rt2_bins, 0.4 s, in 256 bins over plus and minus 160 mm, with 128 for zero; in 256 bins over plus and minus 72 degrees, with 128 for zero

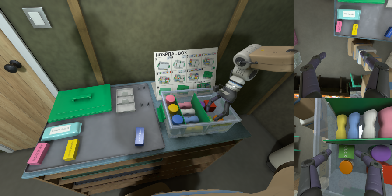R 347 -458 98, -18 44 -88, 94 -20 -29, 61, tips 0 -39 146, 0 39 147. L 368 348 385, 0 0 -100, 0 -100 0, 91, tips 0 54 146, 0 -53 147. Base. Head -18 46. Camera 96 -26 599, 66 -21 -72, -31 -95 0

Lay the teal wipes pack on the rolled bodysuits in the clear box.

0 138 152 167 127 114 155 110 128 124 128 128 132 128 128 128 128 128 128 128 70 128 128 128 128 128 128 128 128 128 128 128
